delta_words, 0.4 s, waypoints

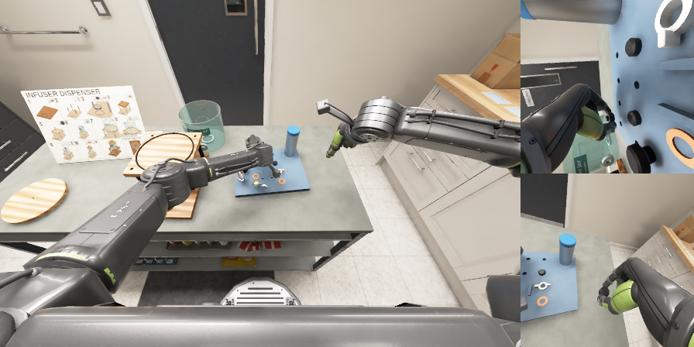R 224 388 398, -15 99 7, 45 1 89, 8, tips 16 30 124, 16 61 126, 6 45 63, -10 43 56, -22 41 51. L -64 555 558, -66 67 34, -46 0 -89, 8, tips 15 -30 124, 15 -62 125, 6 -44 65, -10 -41 57, -21 -40 52. Base. Head 0 52. Camera 601, 0 78 62, 100 0 0

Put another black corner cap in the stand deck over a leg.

R left 32 up 6 away 38 ccw 17 close 8t501511497i501489497m500500501r500499500l501500500 L right 3 up 59 near 12 tipnear 6 cw 2 tipright 6 close 8t501495499i500505499m500500502r500499502l500499501 B500500500 E500500
